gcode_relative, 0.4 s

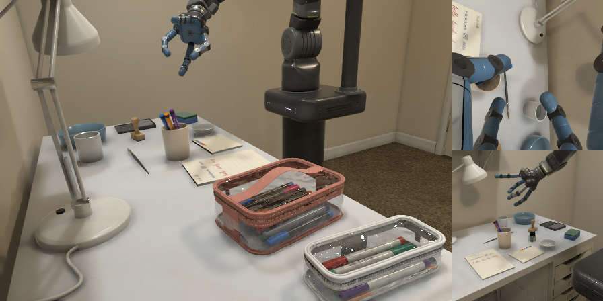R 530 140 285, 57 58 -58, 79 -59 18, 53, tips 0 -35 146, 101 0 140, 0 33 146, -57 1 154. Camera 807 1006 329, -39 -86 -34, -90 43 -6

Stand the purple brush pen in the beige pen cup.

M2
